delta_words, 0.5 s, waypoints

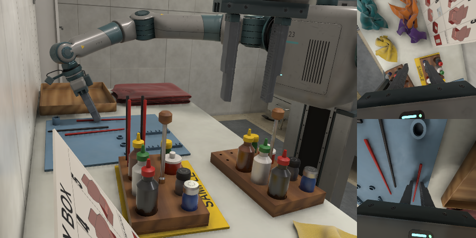R -281 405 1097, 39 91 12, -30 0 95, 22. L 118 120 479, 0 100 -1, -99 0 -15, 57. Base. Camera 429, 2 34 94, 100 -7 0

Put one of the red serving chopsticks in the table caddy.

R up 18 cw 1 close 22 L near 1 tipaway 0 B500499500
